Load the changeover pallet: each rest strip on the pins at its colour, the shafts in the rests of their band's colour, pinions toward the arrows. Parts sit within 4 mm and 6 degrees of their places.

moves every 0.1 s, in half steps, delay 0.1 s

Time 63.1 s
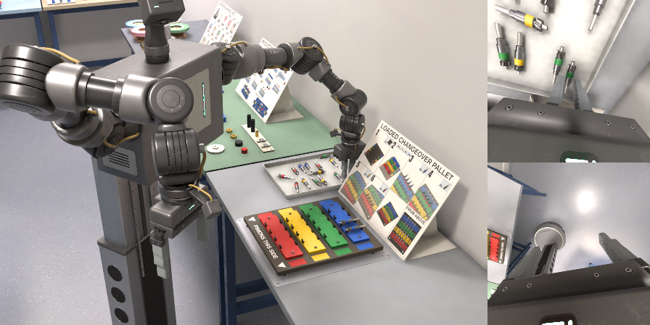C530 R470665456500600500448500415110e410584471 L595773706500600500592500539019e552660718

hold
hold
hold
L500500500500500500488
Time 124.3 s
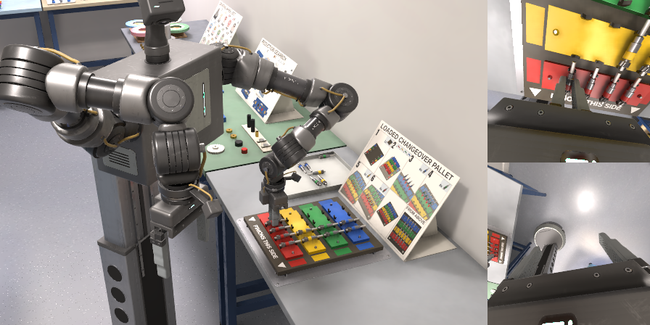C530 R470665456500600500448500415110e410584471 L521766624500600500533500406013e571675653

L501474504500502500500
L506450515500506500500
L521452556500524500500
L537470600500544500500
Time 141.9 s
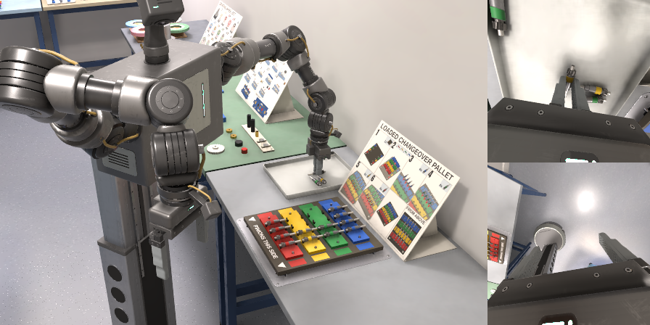C530 R470665455500600500448500415110e410585471 L568775716500600499529499404013e538652732

L496452486502514502500
L487436447500548500500
L474442407500586500500
L464452380500610500500
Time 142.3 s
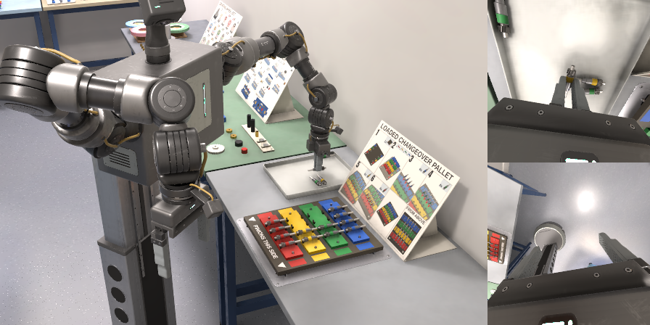C530 R471665456500600500448500415110e410585471 L568768713500600500517500401013e535649734

L465462373500614502500
L468472375500614502500
L468478377500616502500e555520457
L468480377500616500500
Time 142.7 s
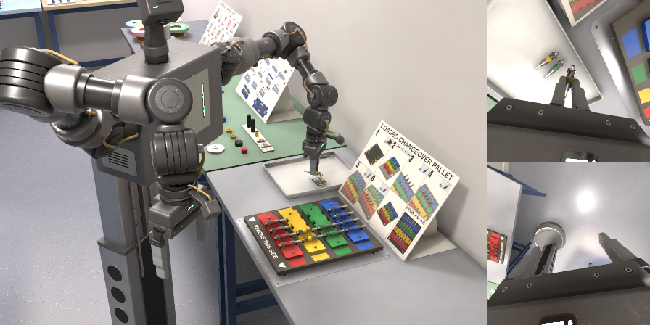C530 R470665455500600500448500415110e410584471 L561760689500600500446501416013e539651731

L468480375500616500500
L464484376500616502500
L463488374500616502500
L466492375500614502500e577532383
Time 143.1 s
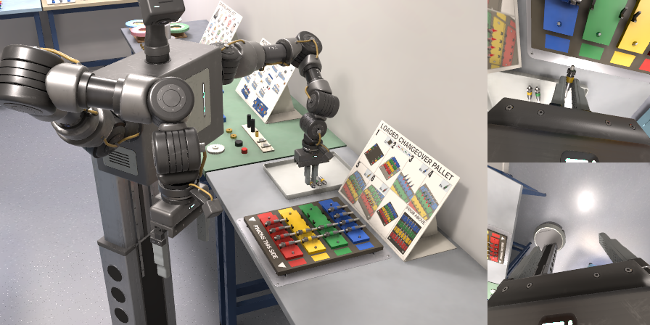C530 R470665456500600500448500415110e410584471 L555756666501600500402501478013e552656718

L468496377500614500500e574528369
L468500377500614500500e566528360
L466506377500614500500e553534354
L464518380500610502500e545524347
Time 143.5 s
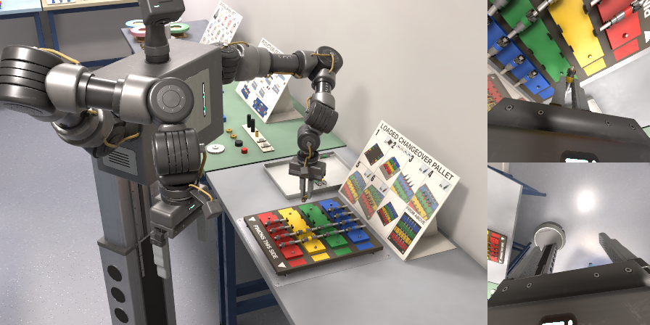C530 R470665456500600500448500415110e410584470 L548755642501600500415500553013e566662694

L468528391500598502500e532516359
L480536428500566500500e514518405
L490540467498532500500e499526460
L497532494498510500500
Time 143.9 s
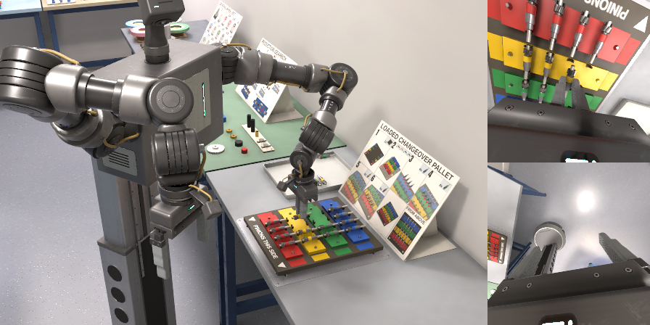C530 R470665455500600500448500415110e410584471 L543760621500600501463499593013e573666668

L500516502
L500504502
hold
hold
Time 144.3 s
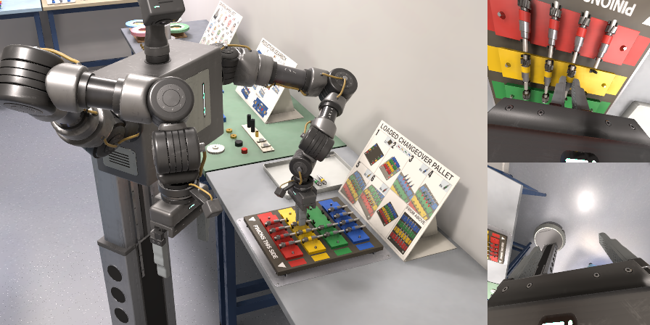C530 R470664456500600500448500415110e410585471 L542764621500600500467500595013e572669667

hold
hold
L503500504
L505502505
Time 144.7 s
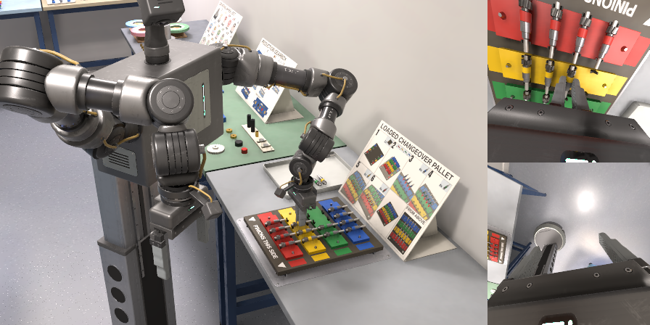C530 R470665455500600500448500415110e410585471 L542764620500600500467500594013e572669667

L504508503
L502514500
L500512498
L500508500500500500510
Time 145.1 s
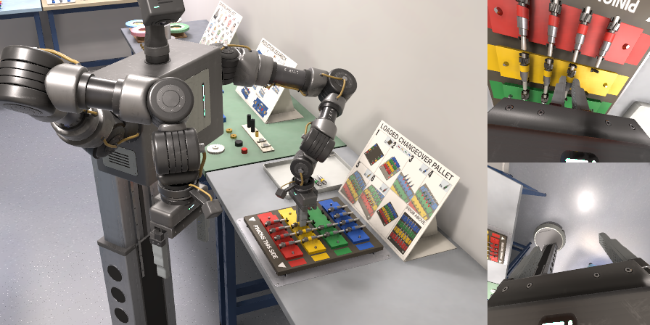C530 R470665456500600500448500415110e410585471 L543766621500600500467500594013e572670668

L500510500500500500504
L500504500
L502470502500494500500
L503440510500482500500
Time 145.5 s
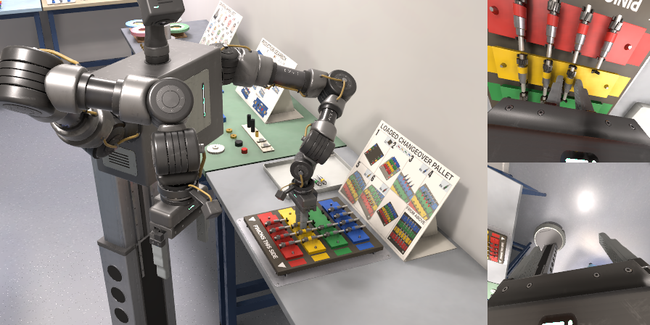C530 R470665456500600500448500415110e410585471 L543767621500600500467500595023e572670668

L508440531500446500500
L513458553500410500500
L517478566500386500500
L519490570500380500500e483480583
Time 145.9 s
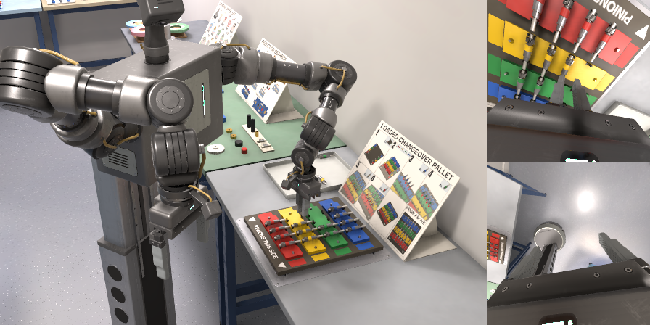C530 R470665455500600500448500415110e410585471 L544757626500600500440500580017e572664674

L519498570500380500500e478482581
L519500568500380500500e472486582
L519500566500380500500e468488583
L519502566500380500500e466486579
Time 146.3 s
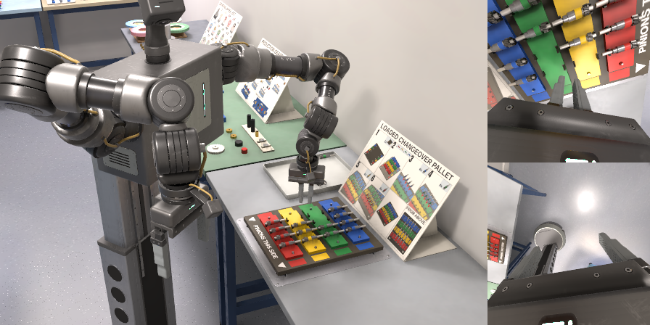C530 R471665456500600500448500415110e410585471 L548756639500600500401500512017e568661690

L517504568500380500500
L517506570500380500500
L519506570502380500500
L519506568502380500500
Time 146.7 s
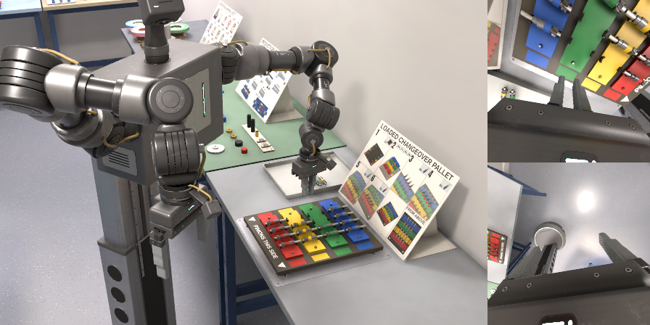C530 R470665455500600500448500415110e410584470 L552756652500600500422500437017e561658706

L519508566500380500500
L519508568500380498500
L519508568500380498500
L519510568500380500500
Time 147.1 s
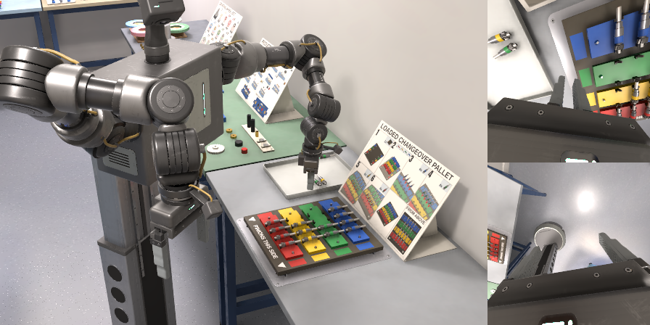C530 R470665455500600500448500415110e410584470 L555758665500600500491500400017e553656717

L517512570500380500500
L519510568500380500500
L519510568502380500500
L519512566500380500500
